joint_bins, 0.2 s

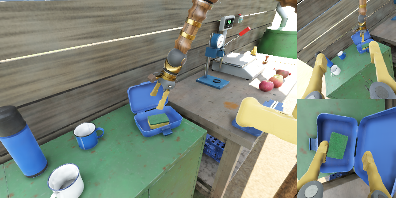R joints 122 25 -6 98 102 0 32, 515 -409 138, 36 -3 -93, 31 -94 15, 81. L joints 118 63 51 146 -36 19 109, 373 59 409, 44 -89 -14, -88 -40 -26, 100. Torso joints 606. Camera 519 216 524, 5 -85 -52, -100 -4 -2

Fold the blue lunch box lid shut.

137 130 141 122 135 173 103 178 127 129 129 127 127 126 129 255 128
